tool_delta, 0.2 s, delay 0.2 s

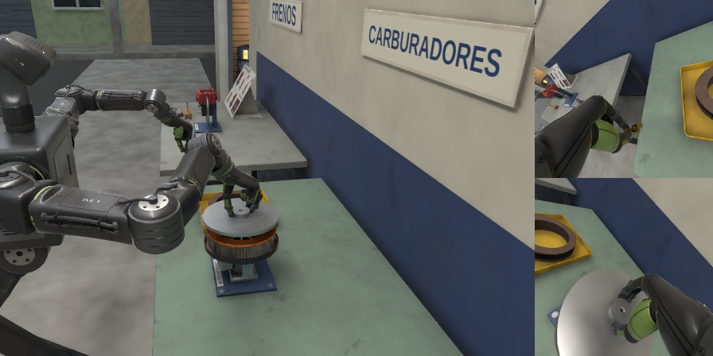R -62 545 1063, 0 100 0, 84 0 55, 40, tips 15 17 124, 24 72 126, 5 72 125, -10 42 56, -22 42 51. L -303 559 1580, 0 100 0, -62 0 -78, 0, tips 15 -39 124, 16 -54 125, 7 -45 63, -10 -43 56, -22 -42 51. Base. Camera 747, 1 39 92, 100 -1 0

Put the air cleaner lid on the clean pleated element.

R500500509500498500485t503530492i498484496m500487496r500500500l500500500 L500500500500500500501t501491497i502510496m500501500r500501500l501500500 B500500500
